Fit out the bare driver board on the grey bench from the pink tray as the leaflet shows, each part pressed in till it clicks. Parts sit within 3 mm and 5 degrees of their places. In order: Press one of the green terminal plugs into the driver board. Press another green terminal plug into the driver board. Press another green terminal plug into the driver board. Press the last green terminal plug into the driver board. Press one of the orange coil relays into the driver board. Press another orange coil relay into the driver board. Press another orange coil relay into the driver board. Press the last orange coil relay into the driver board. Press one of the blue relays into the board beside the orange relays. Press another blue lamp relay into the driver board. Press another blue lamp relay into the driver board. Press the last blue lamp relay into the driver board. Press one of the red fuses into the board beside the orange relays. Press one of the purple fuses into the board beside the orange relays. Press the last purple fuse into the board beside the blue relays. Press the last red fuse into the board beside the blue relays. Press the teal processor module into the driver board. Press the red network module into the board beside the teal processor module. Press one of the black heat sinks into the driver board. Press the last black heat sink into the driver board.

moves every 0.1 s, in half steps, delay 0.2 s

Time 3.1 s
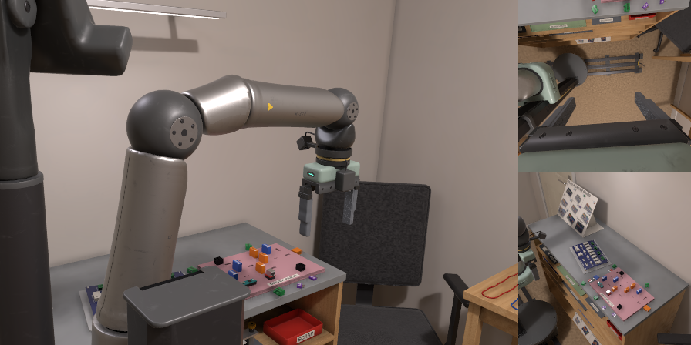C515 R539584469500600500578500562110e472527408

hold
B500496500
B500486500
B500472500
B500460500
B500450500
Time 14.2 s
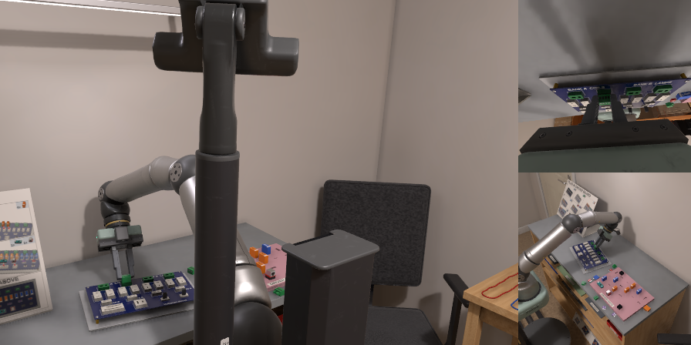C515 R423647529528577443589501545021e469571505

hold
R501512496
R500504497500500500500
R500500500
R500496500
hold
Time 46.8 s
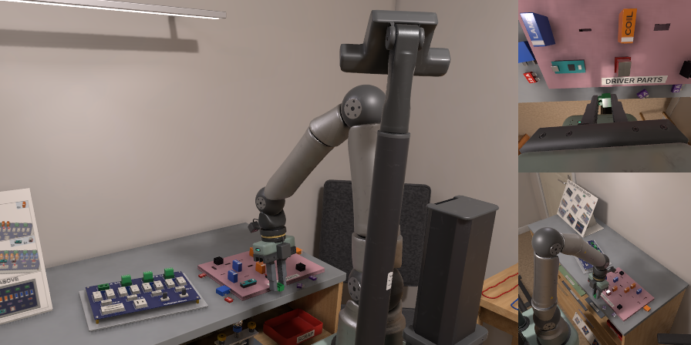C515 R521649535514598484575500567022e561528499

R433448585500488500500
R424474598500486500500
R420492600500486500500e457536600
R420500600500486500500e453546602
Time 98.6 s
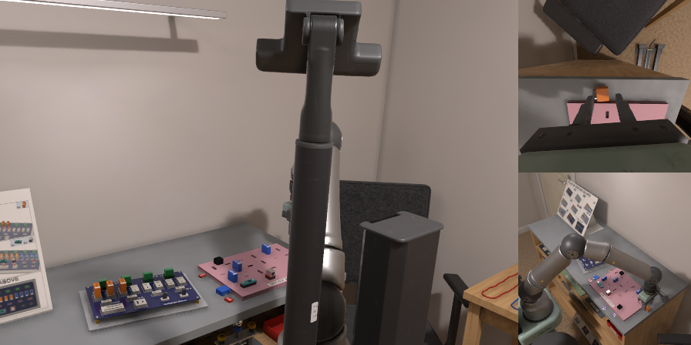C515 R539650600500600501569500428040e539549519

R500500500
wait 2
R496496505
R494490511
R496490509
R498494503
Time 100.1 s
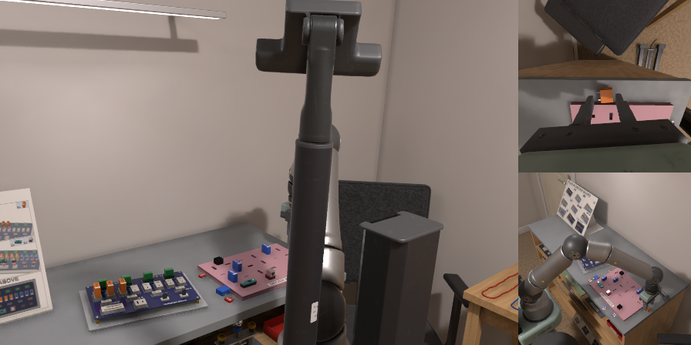C515 R538650602500600500569500428040e539551521

hold
R498510499
R500518497
R501522498500502500500
R500520500
R499516502
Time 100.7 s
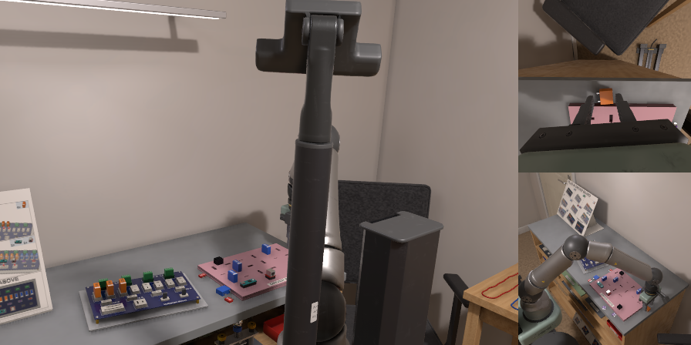C515 R538653601500600500569500428040e539551522

R500510500
hold
R500502500
R500502500500500500460
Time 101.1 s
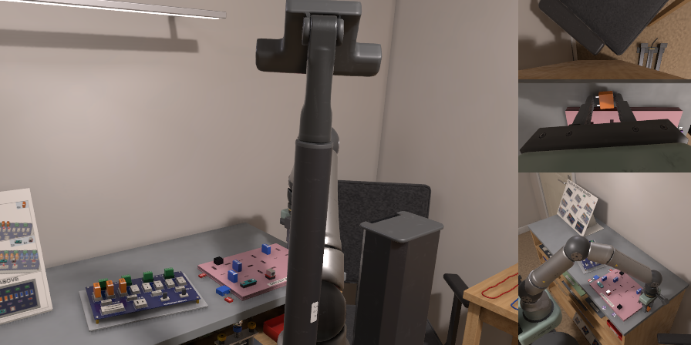C515 R538656601500600500569500427040e539552522

hold
hold
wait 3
R494474505
R483448510500504500500
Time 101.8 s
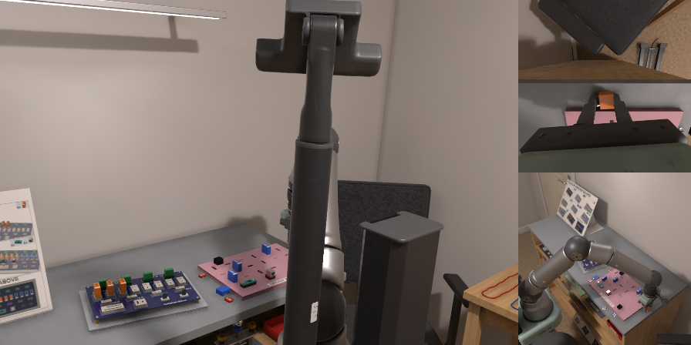C515 R538656601500600500569500427031e539552523

R460440517500510500500
R437450527500516500500
R415478539500520500500
R406508544500524500500
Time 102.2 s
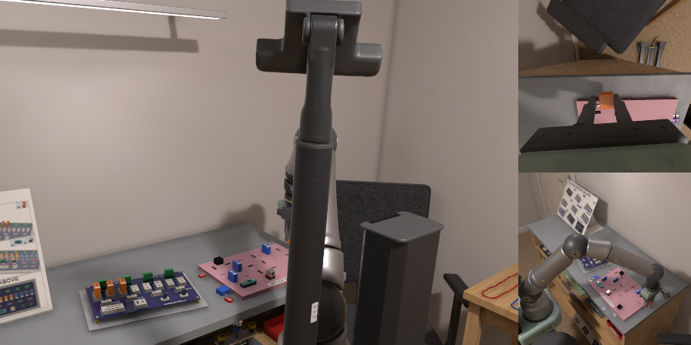C515 R532646604500600500565500424031e534551521

R411534541500522500500
R427544533500518500500
R453536522502512501500
R477526510
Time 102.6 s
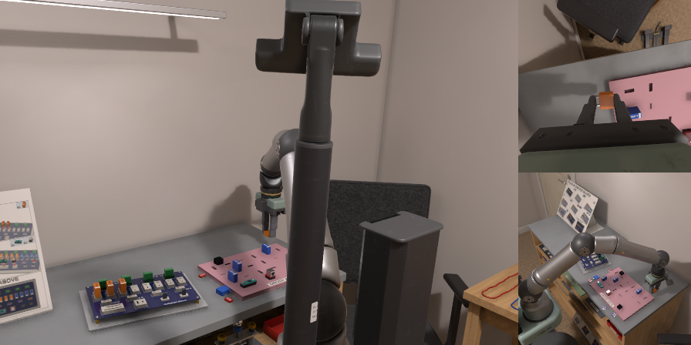C515 R513649613500600500551500414031e524561530

R493518502502502501500
R499518502
R500514500
R500508500
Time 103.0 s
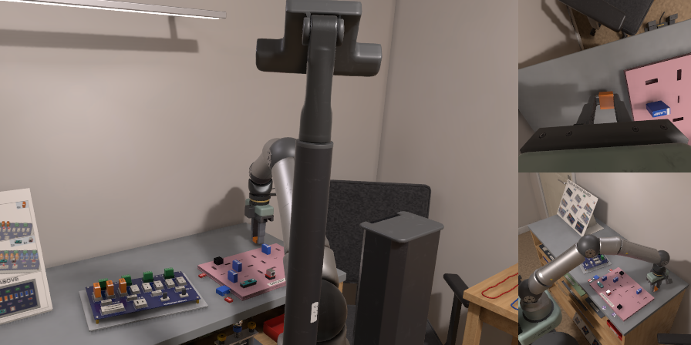C515 R508654615500600500547501412031e522564532

hold
R502502501
hold
hold
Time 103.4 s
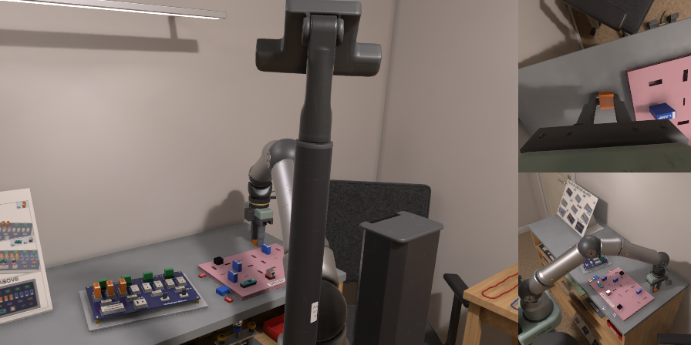C515 R508656616500600501547501412031e522564532

hold
R500500500500500500513
hold
hold
hold
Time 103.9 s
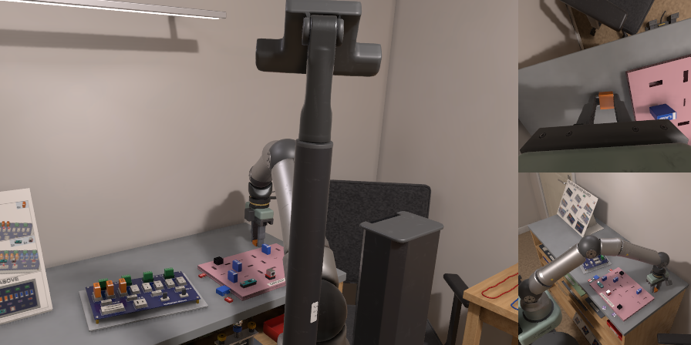C515 R508656616500600501547501412044e522564532

R500490500501498498500
R500470500501494496500
R500458497503482492500
R500454500510468487500e498472476
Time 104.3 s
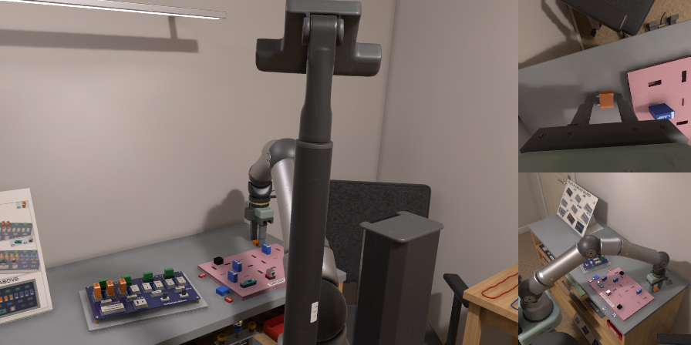C515 R508653616501600501549500413044e522563531

R500466500516454482500
R500484500520446480500
R500496497522442481493
R501500498523440482500
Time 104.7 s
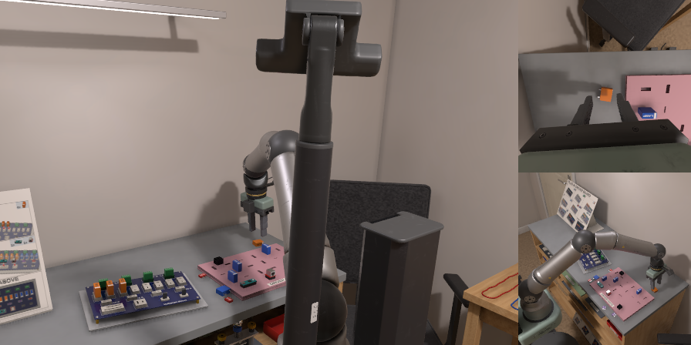C515 R508646616511598514575501434044e521556525

R500500500526442485500
R500500500528442489500
R501498498528440493500
R501500498530440497500
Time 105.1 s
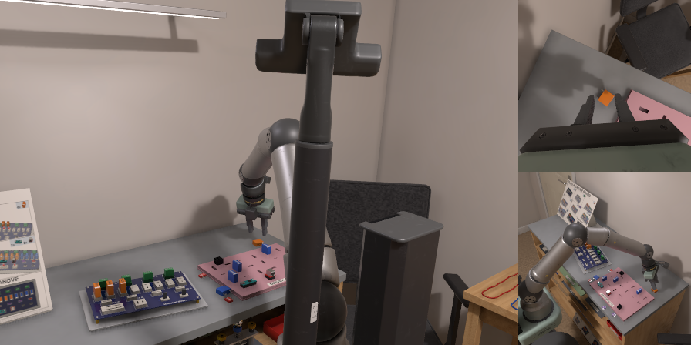C515 R508646615510592539597500474037e522548516

R501502498530442500500
R501502498529442505500
R500502500528444506500
R502502501524452508500
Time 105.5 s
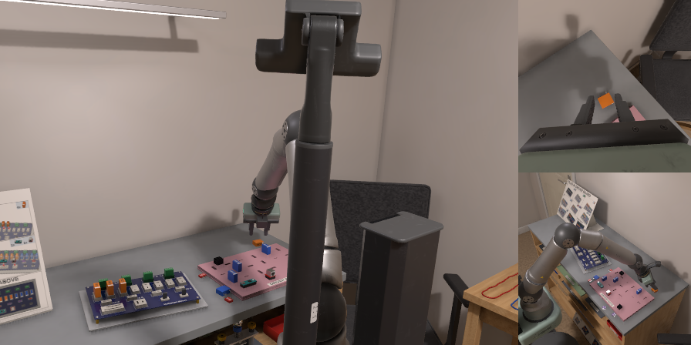C515 R508646615488580558598500521037e535544512

R500504500517464508500
R502508501509480504500
R499510502505490504500
hold
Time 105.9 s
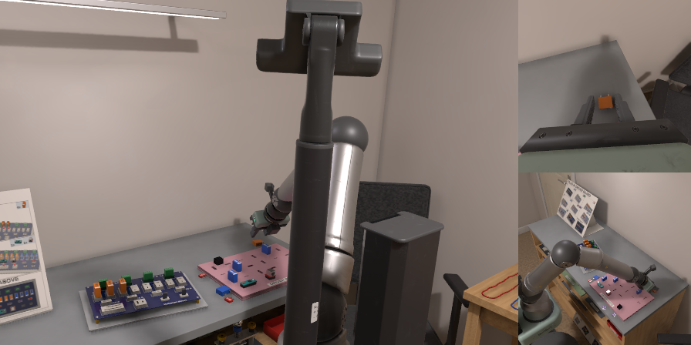C515 R508647615468571562589499547037e555548514

R502504501
hold
hold
R503500500
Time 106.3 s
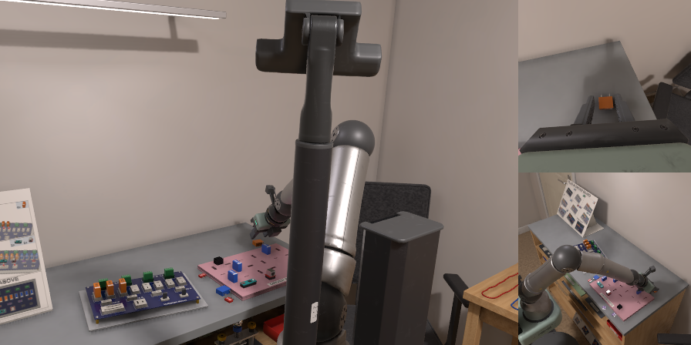C515 R508648615466570562588500548037e557549515

hold
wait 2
R500510500
R502518501498502499500
R500520503
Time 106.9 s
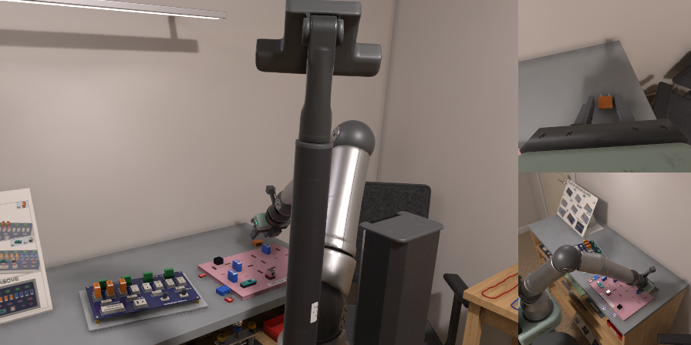C515 R508649615466570562588500548037e557549515

R499518502
R500516500
R498512499
R500506500
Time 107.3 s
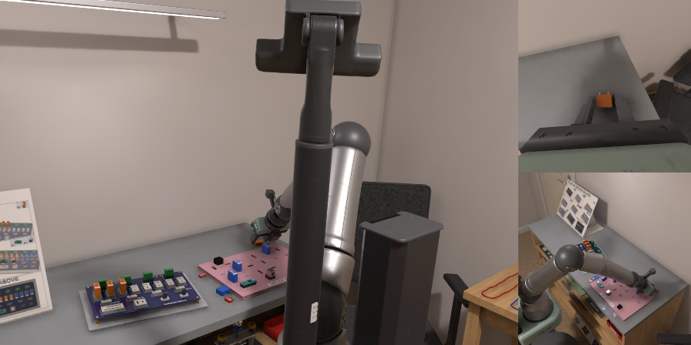C515 R508653615467571562588500547037e555551518

R500502500
R500500500500500500463
R500500500
hold
